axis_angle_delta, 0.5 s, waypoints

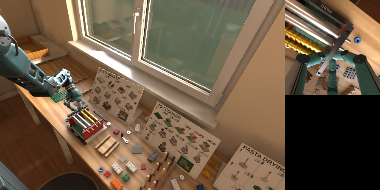R 368 214 133, -1 -7 -100, -2 100 -7, 12, tips 0 -17 153, 12 7 151, -11 6 152. Base. Camera 33 -530 918, 63 44 -64, 63 -77 10

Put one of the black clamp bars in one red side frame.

position: 0.0 0.1 -1.0; rotation: 0.98 0.17 -0.01 1.4; gripper: 0.0; thumb: 0.0 1.2 -0.6; index: -0.2 -0.7 -0.3; middle: 0.4 -0.8 -0.3
base: 0.0 0.0 0.0
